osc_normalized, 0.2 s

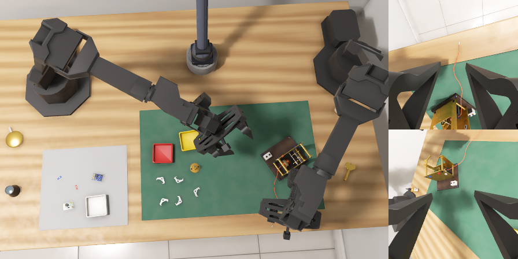R 319 78 147, 20 64 -74, 45 -73 -51, 66. L 513 187 57, 0 2 -100, -30 -95 -2, 39. Camera 530 -54 1071, -27 1 -96, 6 100 0

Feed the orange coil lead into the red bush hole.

[0.000, 0.000, 0.000, 0.000, 0.000, 0.000, -1.00, 0.018, -0.036, -0.076, -0.015, 0.000, 0.014, 0.39]
